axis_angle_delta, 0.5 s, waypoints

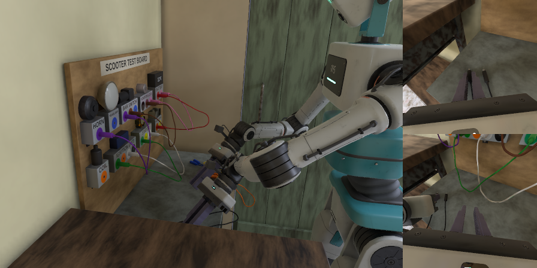R 537 -15 810, 60 45 -66, 47 -87 -17, 24. L 531 175 757, 58 46 -68, 61 -79 -1, 12. Base. Camera 372 908 1320, 15 -93 -33, -98 -17 3

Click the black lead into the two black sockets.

right position: 1.2 13.4 -2.7; rotation: -0.51 -0.36 0.78 15.4
left position: -2.8 3.8 4.6; rotation: -0.57 -0.32 -0.76 22.2; gripper: 0.0
base: 0.0 0.0 0.0
